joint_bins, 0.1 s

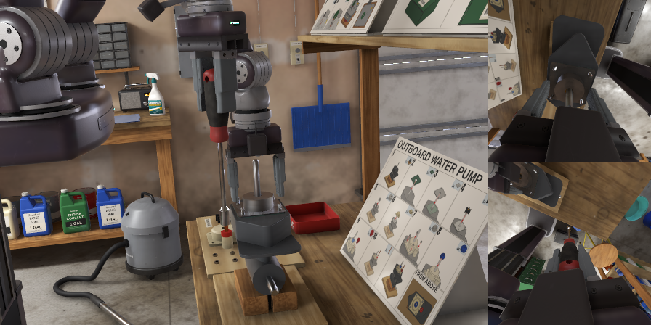R joints 23 1 19 118 0 43 -58, 331 -307 432, -1 0 -100, 58 -82 -1, 32. L joints -39 40 37 67 0 36 -50, 410 -99 234, 0 0 -100, -100 0 0, 74. Torso joints 991. Base. Camera 267 -1110 533, 12 97 -23, 99 -14 -7

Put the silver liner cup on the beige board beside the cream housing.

128 128 128 128 128 128 128 62 128 130 128 127 128 127 128 202 128 128 128 128
